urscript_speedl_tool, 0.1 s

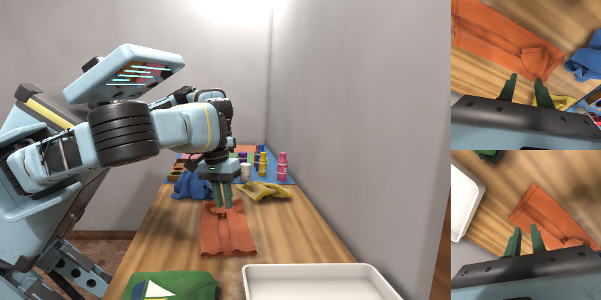R 3 317 762, 18 98 0, -82 15 55, 20. L 1 292 977, 9 100 0, -29 2 96, 37. Base. Camera 455, 0 22 98, 100 -2 0

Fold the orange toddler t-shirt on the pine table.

speedl(in_tool([0.000, 0.000, 0.000, 0.00, 0.00, 0.00]), a=5) # right
rq_move(209) # right
speedl(in_tool([0.000, 0.000, 0.000, 0.00, 0.00, 0.00]), a=5) # left
rq_move(170) # left
set_base([0.059, -0.145, 0.00])
